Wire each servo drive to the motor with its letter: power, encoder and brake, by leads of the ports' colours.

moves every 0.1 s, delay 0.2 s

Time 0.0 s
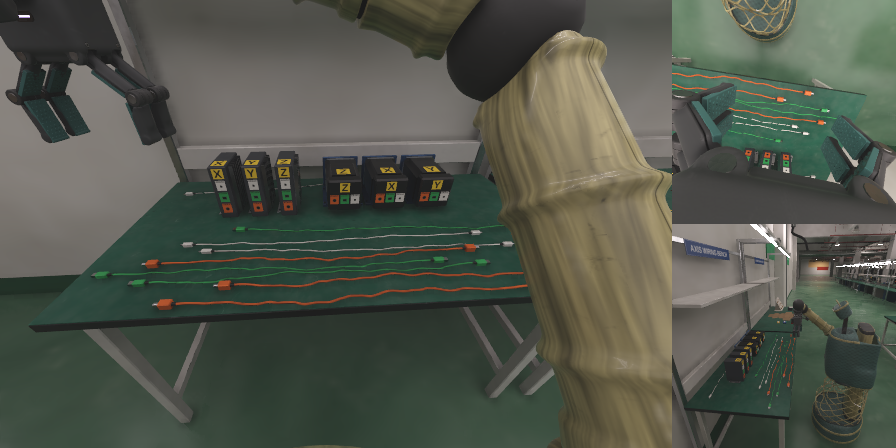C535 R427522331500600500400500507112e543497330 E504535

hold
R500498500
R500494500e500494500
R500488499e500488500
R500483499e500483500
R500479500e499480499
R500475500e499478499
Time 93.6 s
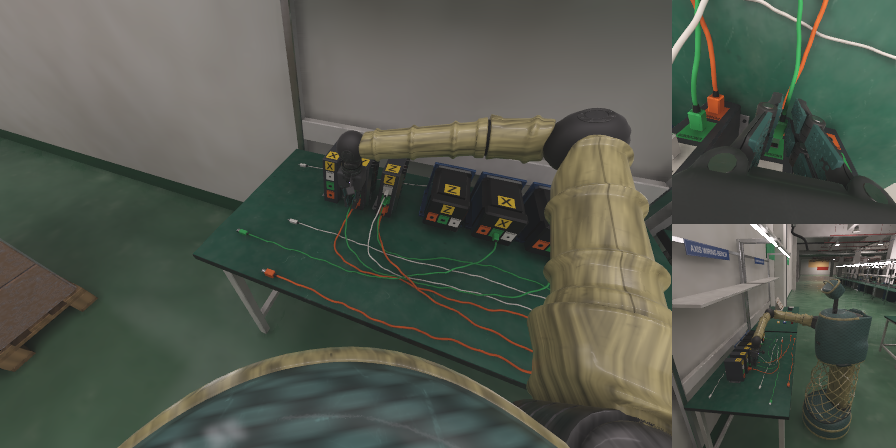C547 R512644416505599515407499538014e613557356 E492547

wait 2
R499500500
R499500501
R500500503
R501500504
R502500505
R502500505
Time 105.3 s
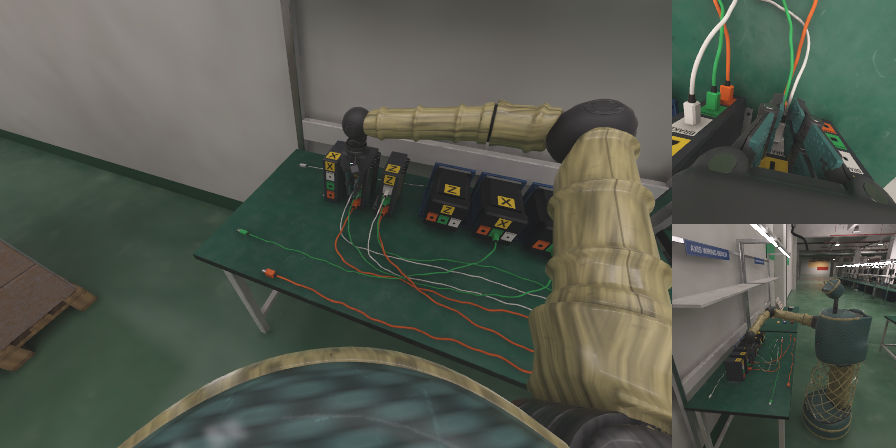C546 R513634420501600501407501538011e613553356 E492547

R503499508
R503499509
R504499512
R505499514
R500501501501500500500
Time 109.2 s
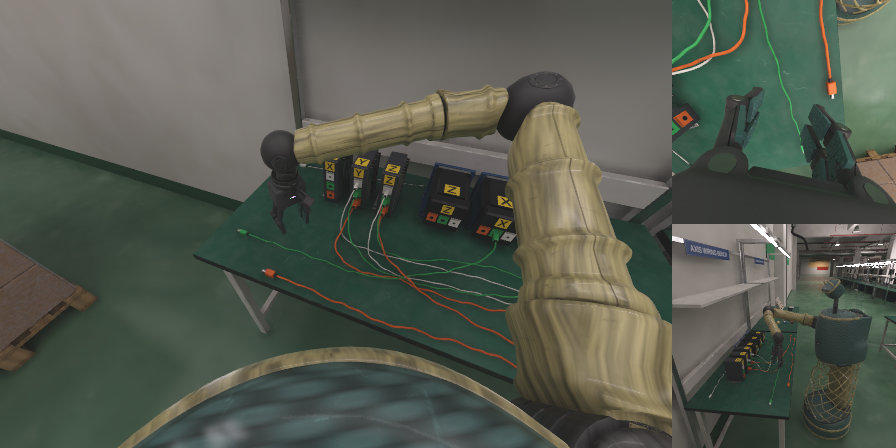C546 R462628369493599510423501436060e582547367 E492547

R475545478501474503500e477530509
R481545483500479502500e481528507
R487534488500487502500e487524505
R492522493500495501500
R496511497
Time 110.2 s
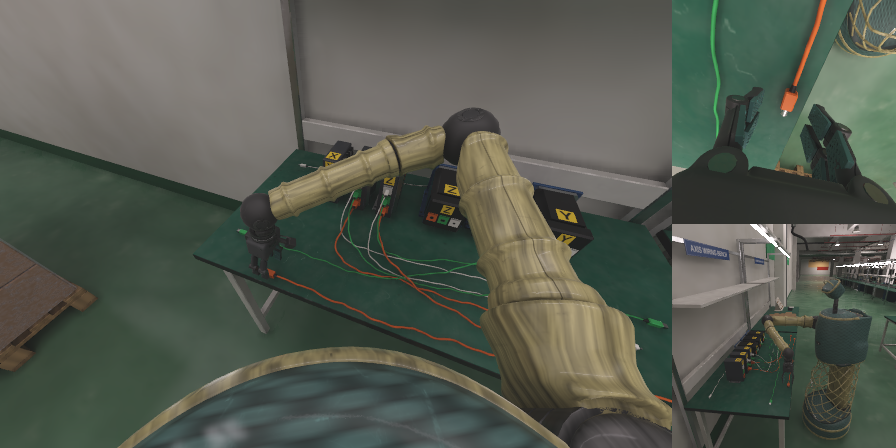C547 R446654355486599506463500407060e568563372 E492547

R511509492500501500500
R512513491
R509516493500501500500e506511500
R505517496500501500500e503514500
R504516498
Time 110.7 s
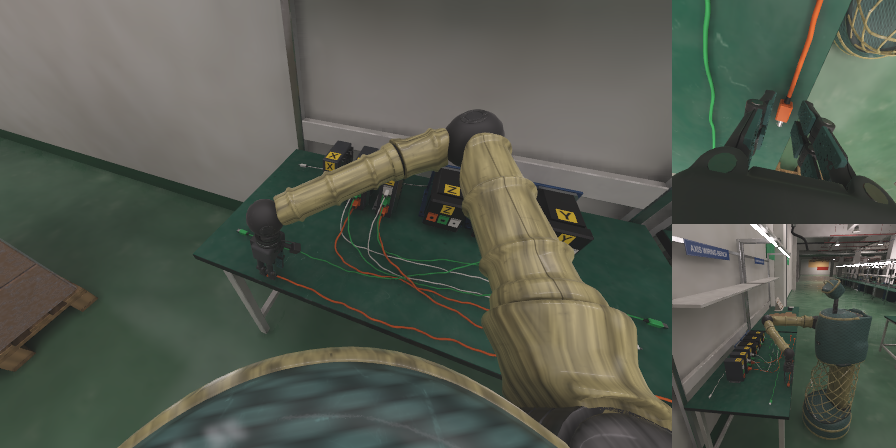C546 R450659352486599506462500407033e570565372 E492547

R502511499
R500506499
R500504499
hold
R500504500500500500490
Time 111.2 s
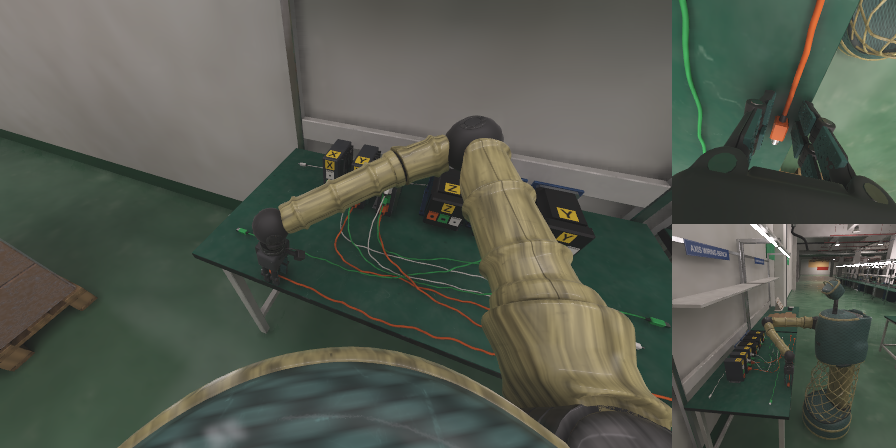C546 R451663352486599506461500408033e571566372 E492547

R500504500500500500490
R500504499500500500490
R500504500500500500477
hold
hold
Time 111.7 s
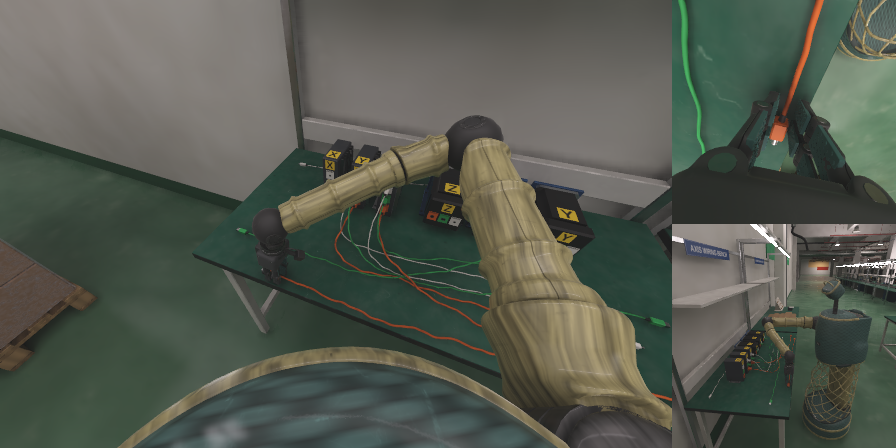C546 R451663351486599506461500408020e571566372 E492547

hold
hold
R502493504
R504481509
R507467515e516482496
R510461522e519479494
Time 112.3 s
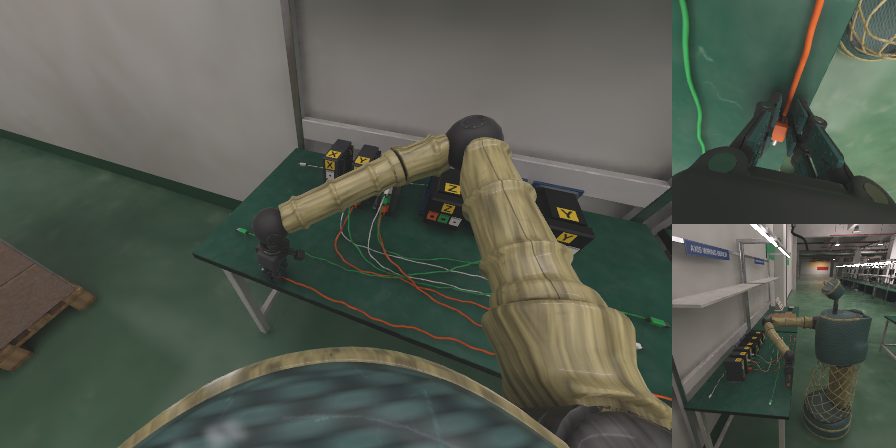C547 R452660352486599506461500408017e573563371 E492547

R513465530e522481493
R516473535500502500500e524488493
R517483537500509500500e521493494
R516492536501518500500e516494495
R515497533501525500500e509497497
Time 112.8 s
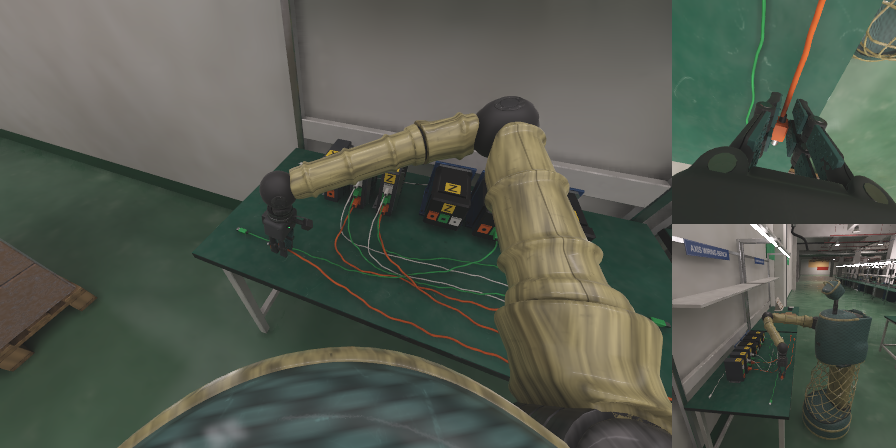C547 R459643368486599506459500409017e584555368 E492547

R514499531500529500500e506497498
R513500529500530500500e504496498
R513500528501530499500e502499499
R514499529501530499500e503498499
R514500529500530500500e502497499
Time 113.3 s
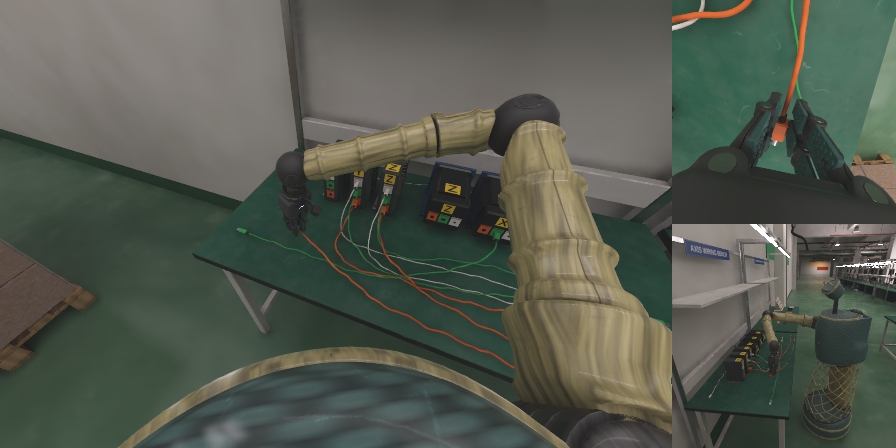C547 R467642386490599512419499441017e588554366 E492547

R513500529500530500500e500499500
R513500529500530500500e500500500
R513501528501530500500e497501501
R513502528501530500500e497501501
R514505529500529500500e495502502
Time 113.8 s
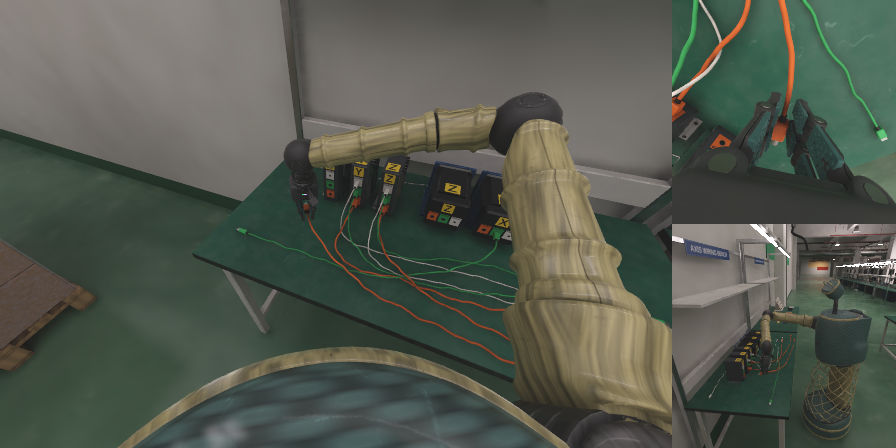C547 R475642402499599515400500495017e589554366 E492547

R514510530500526499500e496505502
R514519532501516499500e496512503
R513526530501506500500e498517503
R510524522e500516502
R506518514
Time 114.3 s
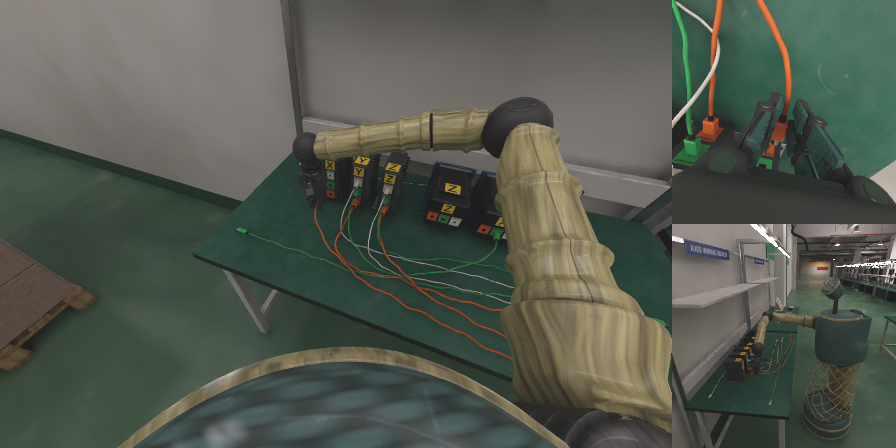C546 R483649419506599514407500538017e587559368 E492547

R503509508
R501502505500500500500
R501500504
R501500503
R501500502
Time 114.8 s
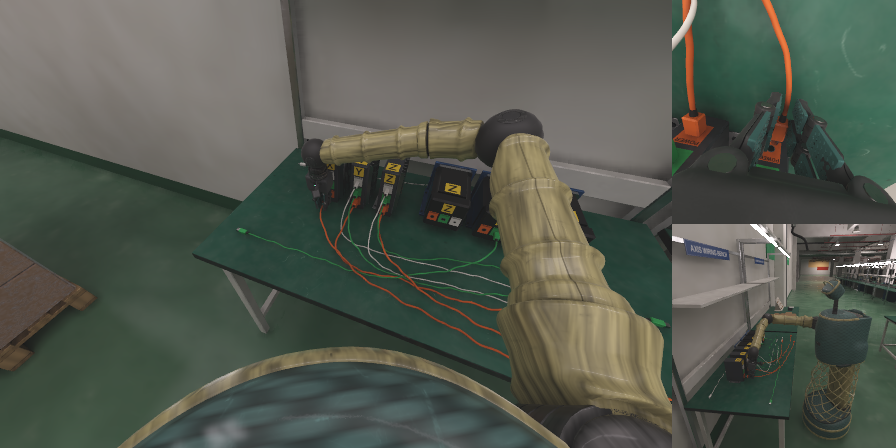C546 R485655425506599514407500538017e586562368 E492547

hold
hold
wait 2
R501499500
R502498501
R502499503
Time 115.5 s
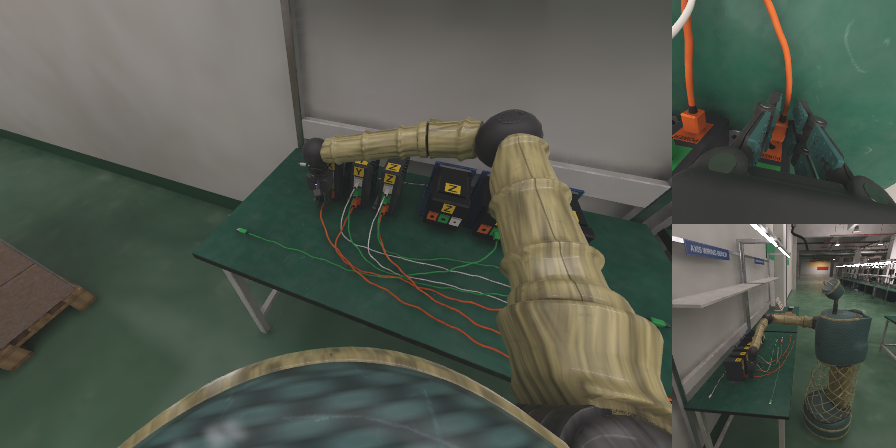C547 R486655426506599514407500538017e586562368 E492547

R502500505
R502500505
R502499505
R502499505
R502499506
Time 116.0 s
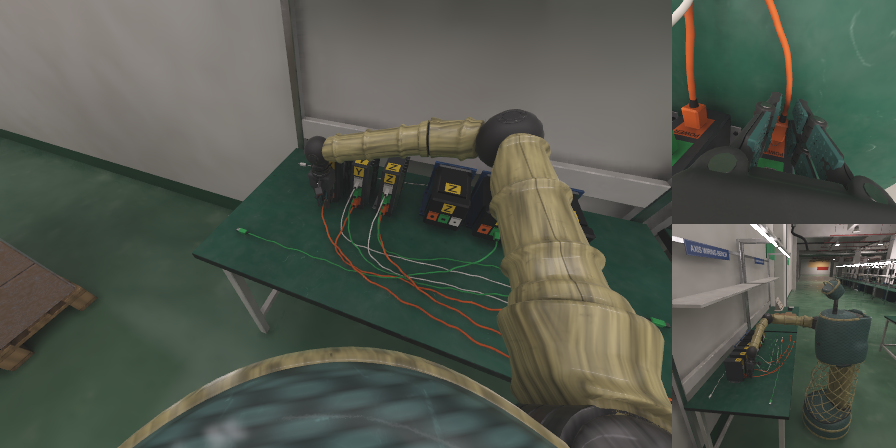C546 R487655428505599514407500538017e586562368 E492547

R503500507
R503500507
R503499508
R503500509e501504500
R504500511
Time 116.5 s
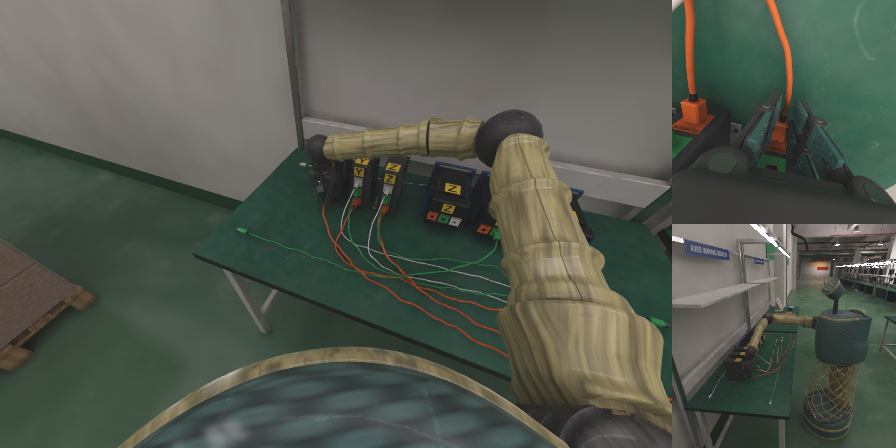C546 R488655431505599513407500538017e586562369 E492547

R504500510
R505500511
R506500514
R500501501500500500500
R500501501502500500500
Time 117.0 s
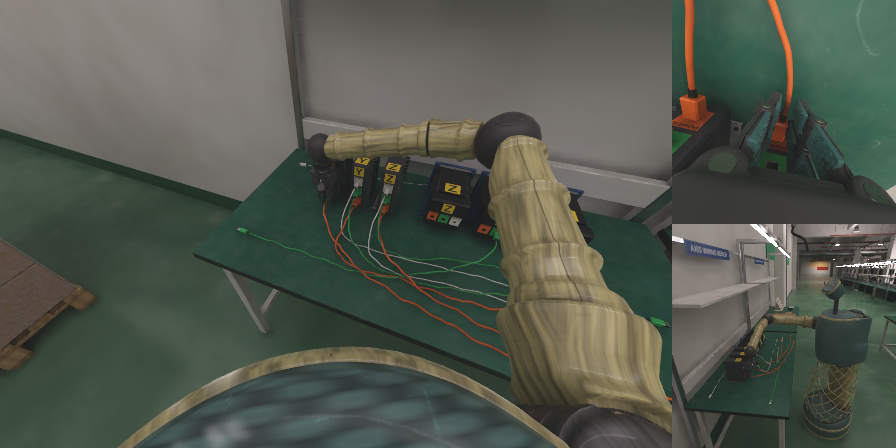C546 R489655432505599512407500537018e586563369 E492547

hold
hold
hold
hold
R501499500502501499500
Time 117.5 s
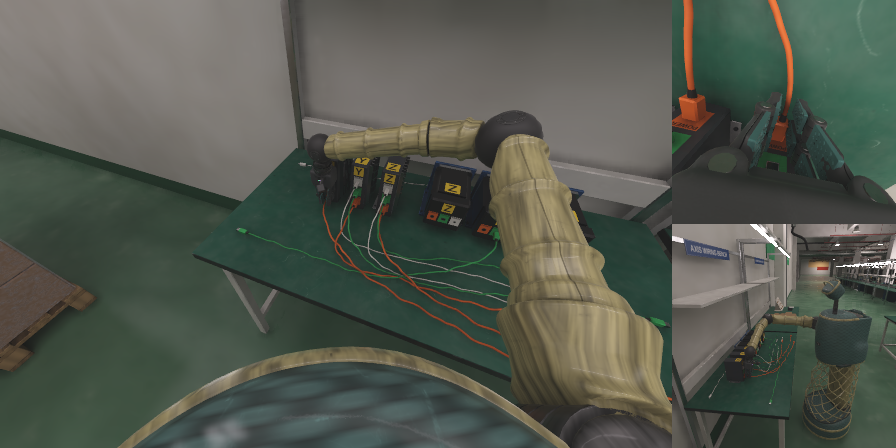C546 R488655431505599513407500537017e586562368 E492547

R500499499
hold
hold
hold
R500499500500500499510
hold
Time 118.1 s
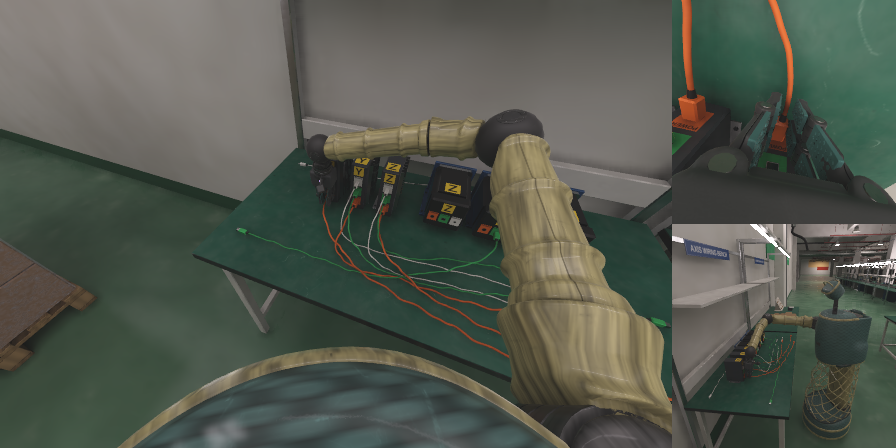C547 R488655431505599514407500538017e586562368 E492547

R499500500
hold
hold
hold
hold
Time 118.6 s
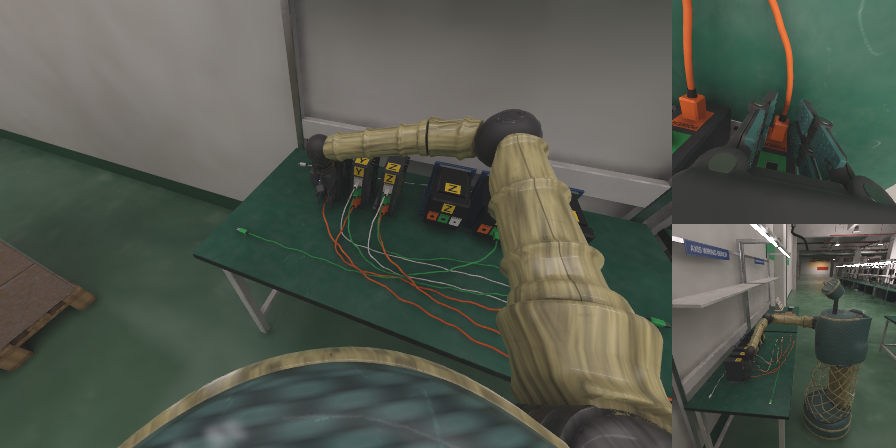C546 R488655431506599514407500538028e586562368 E492547

hold
R498490495
R495479489500500500532e503489498
R489470483500499500500e503485497
R483469479500496500500e499484498
R473473479500488500500e492486500
R465478479500480500500e486490502
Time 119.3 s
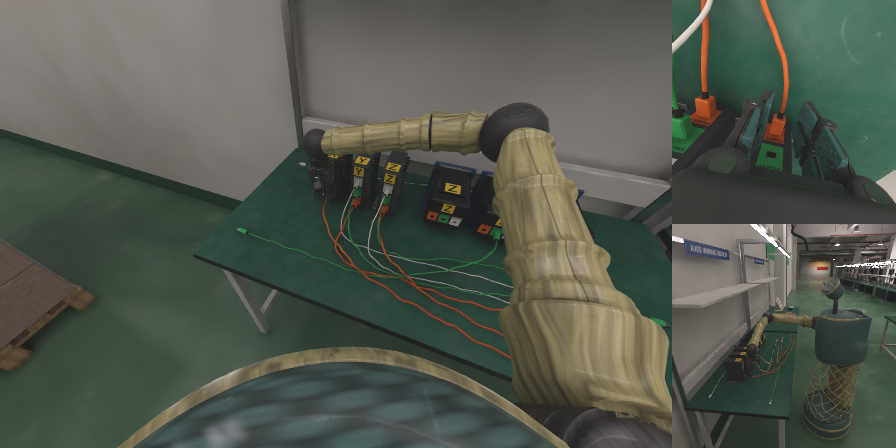C546 R485646426506599514407500536058e586556367 E492547

R459487480500474500500e480495504
R455493483500472500500e476498505
R453497484499471500500e472503506
R453499485499471500500e470505506
R453500485500471500500e470505505
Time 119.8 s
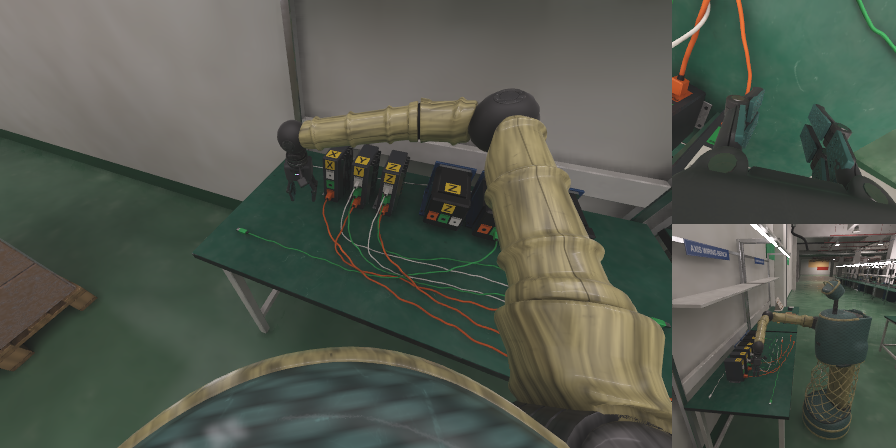C546 R464637415499599516400500493060e574553370 E492547

R453501484500471501500e468508505
R454504484500471501500e470510504
R454506485500471501500e469510503
R455512485500470500500e465515503
R457518486501471500500e467519502
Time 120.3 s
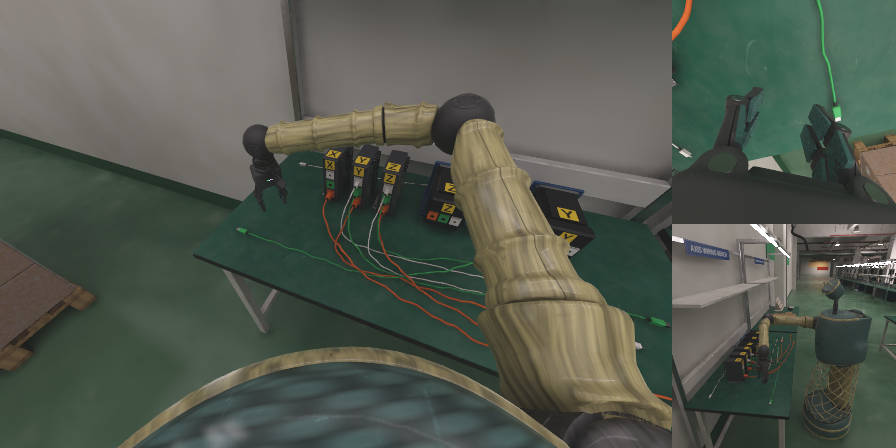C547 R438638406491599512419500441060e556558372 E492547

R461524487501474501500e469520501
R466526489500478501500e472522500
R476522492500486501500e478519500
R485516495500494501500
R493508497
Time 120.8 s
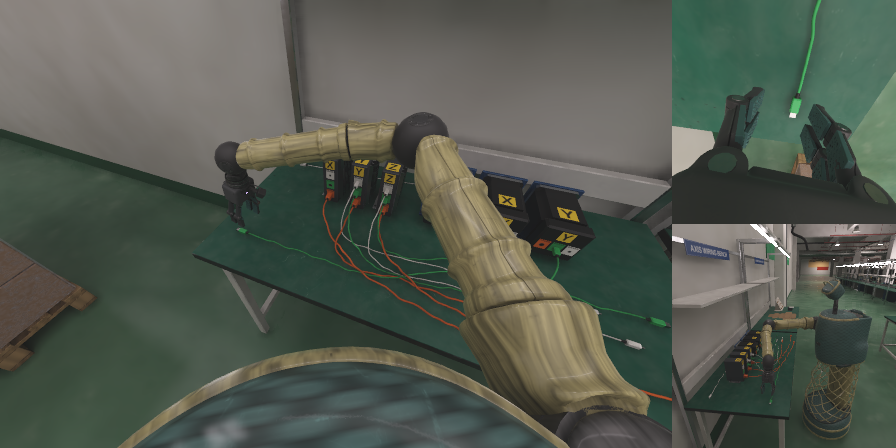C547 R416650399486599506456499410060e539569373 E492547

hold
R500499500501500500500
hold
R500500500500500500500
hold
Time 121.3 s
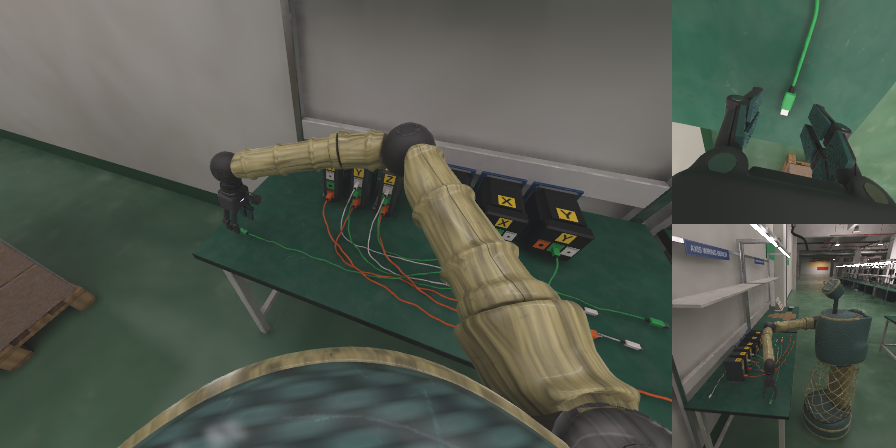C547 R414653398485599506459500409060e538570373 E492547

hold
hold
R505504495500500500470
R510509492
R511514493
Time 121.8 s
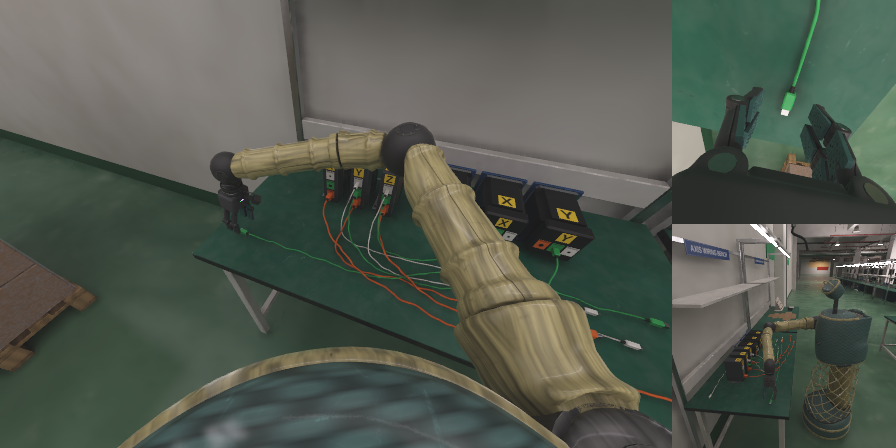C546 R414654398485599506459500409060e539570373 E492547

R509516495e507510501
R505517496e503511502
R503515497e501509501
R502510499
R501506500
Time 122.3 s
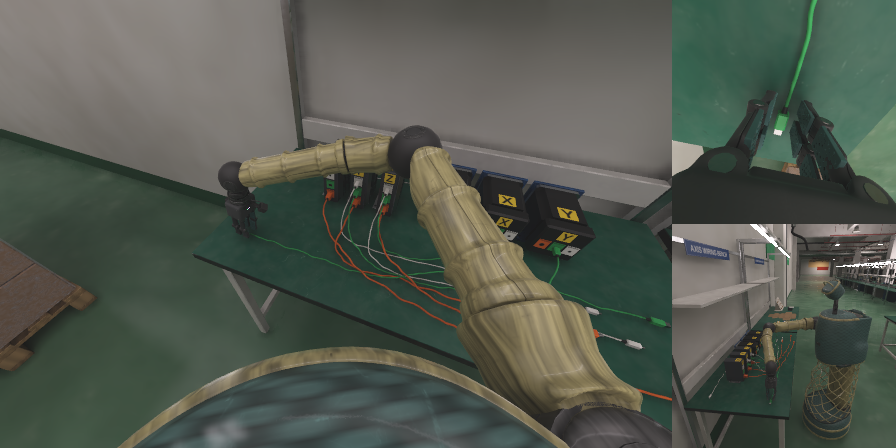C547 R418661395485599506459500409030e542573373 E492547

R500504500
hold
R500504500500500500490
R500504500500500500490
R500504500500500500490
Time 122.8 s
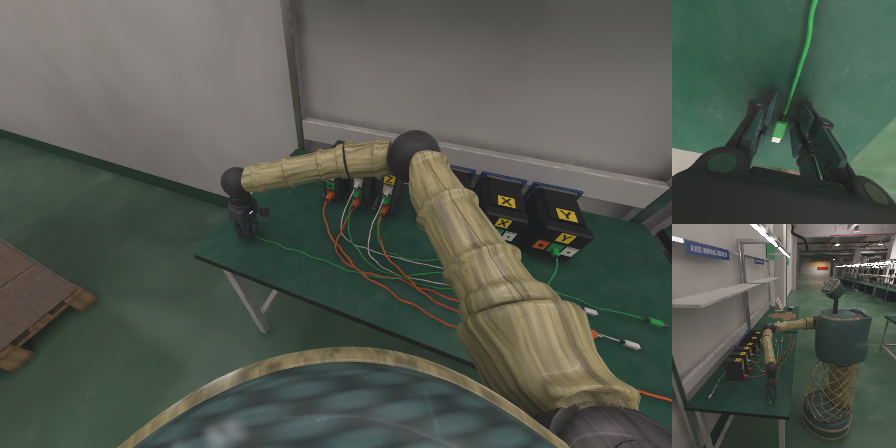C546 R419663395486599506459500409029e542575373 E492547

R500503500500500500480
hold
hold
hold
hold
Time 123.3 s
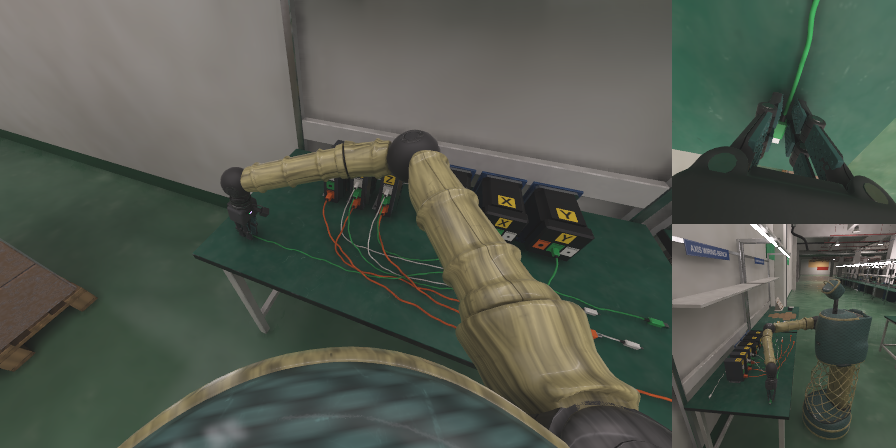C546 R419664395486599506459500409015e541575373 E492547

R504492501
R509480503500501500500e512489500
R516467505500509500500e519481500
R521462507500518500500e520477500
R525463509500524500500e522473499
R530474509500528500500e524477498
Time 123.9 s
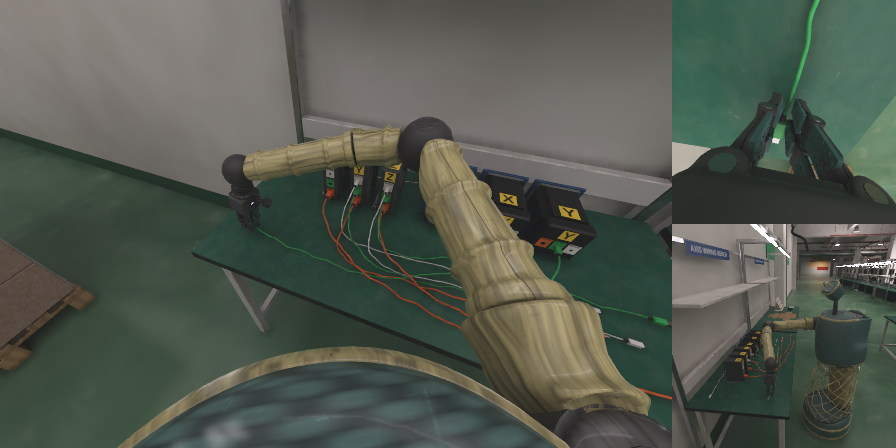C547 R425650397486599509447500415014e549566373 E492547

R534481511500530500500e527481497
R537484513499531500500e526484497
R538489513499531499500e525489497
R538492513500530499500e526489496
R539495512500530500500e525491496
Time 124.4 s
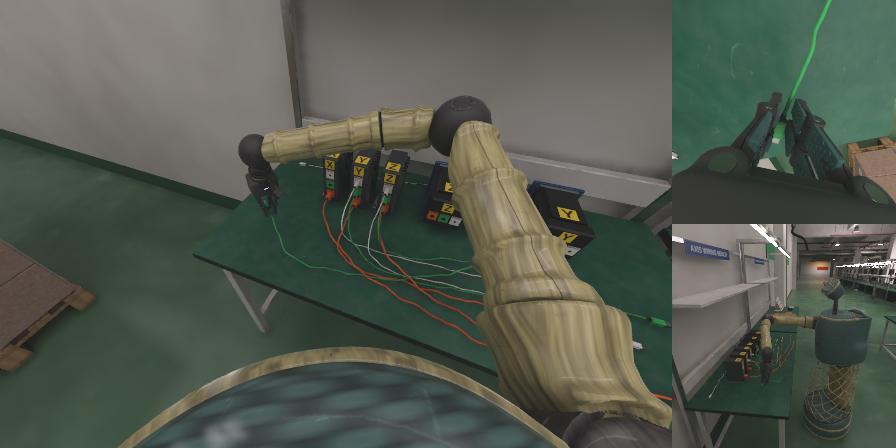C546 R444640404493599514409499458014e563556372 E492547

R539494512500531500500e526491495
R540495513499531499500e524494495
R539495513499530499500e522495495
R540497515500528500500e524494494
R541499517500525500500e524497494
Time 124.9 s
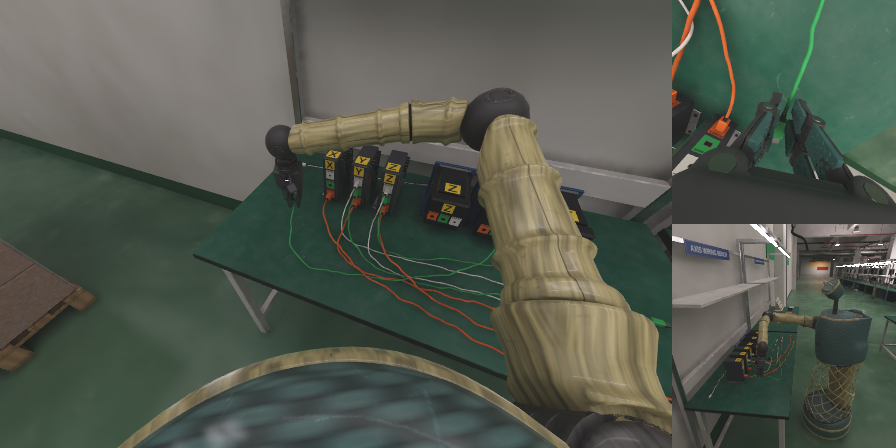C547 R466637411502599515401500515014e578552369 E492547

R538506521500515500500e522503495
R531513523e517508497
R519516520e509509499
R509514515e501508501
R504508510501500499500e499505501
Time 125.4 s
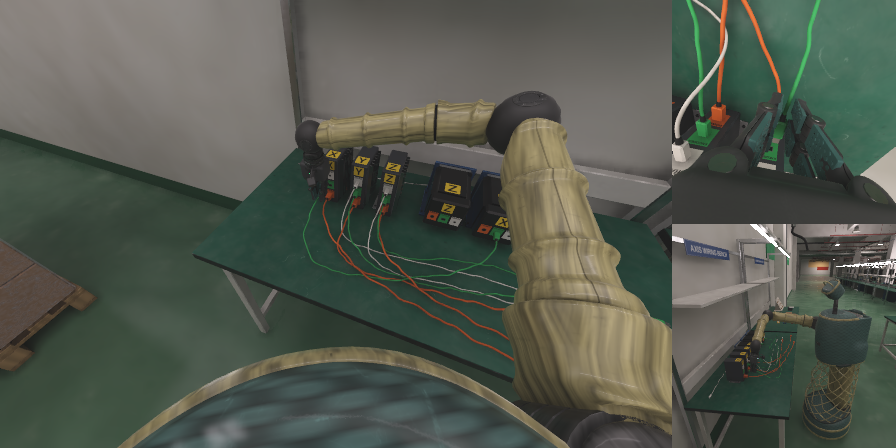C547 R484641422505599514408499538014e588554366 E492547

R502502507e499504501
R502500504e500501500
R502500503
hold
hold
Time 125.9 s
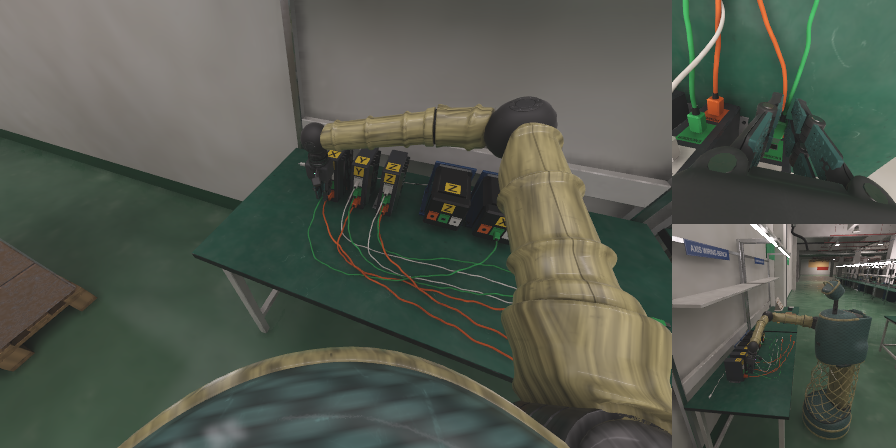C547 R486643426506599515408500538014e588555367 E492547

hold
R500499501
R500499503
R501499504
R502499505
R502499505
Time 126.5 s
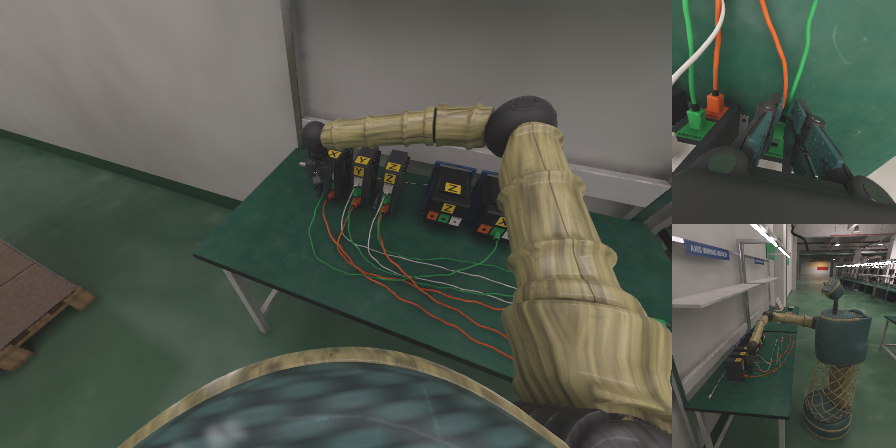C547 R486643427506599514408500538014e588555367 E492547

R502500505
R502500505
R502500505
R503500507
R503500507
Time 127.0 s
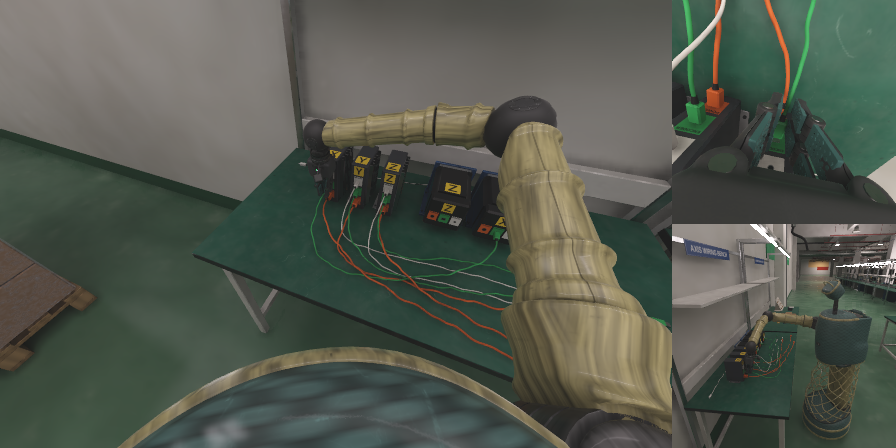C546 R488643429506599514407500538014e588555367 E492547

R503500508
R504500510
R505500511e500504501
R505501513
R505500513
